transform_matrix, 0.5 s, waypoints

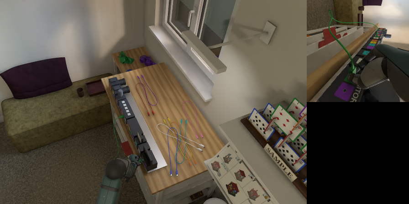R 573 -330 845, 15 -71 -69, 97 25 -5, 3, tips 21 35 123, 15 62 126, 7 45 63. Base. Camera -193 -134 2351, 63 -21 -75, -28 -96 4
matrix: -0.213 0.966 0.148 0.573 0.657 0.254 -0.710 -0.330 -0.723 -0.054 -0.688 0.845; gripper: 0.003; thumb: 0.021 0.035 0.123; index: 0.015 0.062 0.126; middle: 0.007 0.045 0.063
base: 0.000 0.000 0.000

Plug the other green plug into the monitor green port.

matrix: -0.261 0.955 0.142 0.572 0.615 0.278 -0.737 -0.342 -0.744 -0.105 -0.660 0.846; gripper: 0.000; thumb: 0.021 0.071 0.105; index: 0.023 0.022 0.103; middle: 0.006 0.045 0.063
base: 0.000 0.000 0.002
